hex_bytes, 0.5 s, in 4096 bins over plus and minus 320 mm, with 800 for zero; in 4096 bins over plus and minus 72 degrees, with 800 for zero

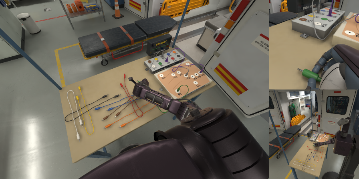R 36 641 467, -34 82 45, 80 0 60, 3, tips 15 27 90, 16 49 91, 6 36 56, -8 34 51, -18 33 46. Base. Head -28 57. Camera 1494, 0 84 54, 100 0 0

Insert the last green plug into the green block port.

9668C76299627B55DAFF980683B7D980C7CF7D980080C7EF8018077EE7FB8087ED800800800800800
